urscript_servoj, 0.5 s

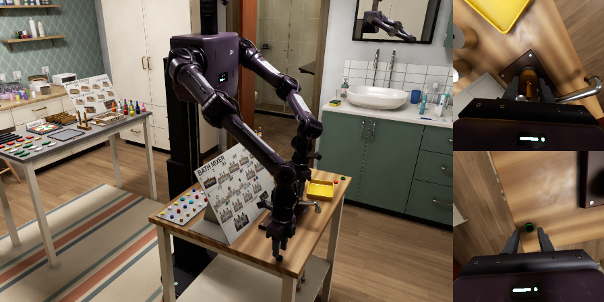R joints 70 30 -120 43 -49 14 122, 552 -352 41, 0 0 -100, 15 99 0, 38. L joints 60 0 -86 50 -72 -25 4, 491 -27 88, 0 0 -100, 76 -65 0, 40. Torso joints 923. Base. Camera 888 -1249 814, -48 79 -40, 86 52 -1
servoj([1.2210, 0.5214, -2.0922, 0.7562, -0.8531, 0.2464, 2.1318]) # right
rq_move(167) # right
servoj([1.0466, -0.0037, -1.5037, 0.8681, -1.2549, -0.4289, 0.0764]) # left
rq_move(162) # left
set_torso([0.923])
set_base([0.000, 0.000, 0.0000])

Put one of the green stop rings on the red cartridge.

servoj([1.2201, 0.5187, -2.0931, 0.7509, -0.8533, 0.2494, 2.1308]) # right
servoj([1.1717, -0.0278, -1.7695, 0.8992, -1.1764, -0.1997, -0.9325]) # left
rq_move(182) # left
set_base([0.000, 0.000, 0.0003])
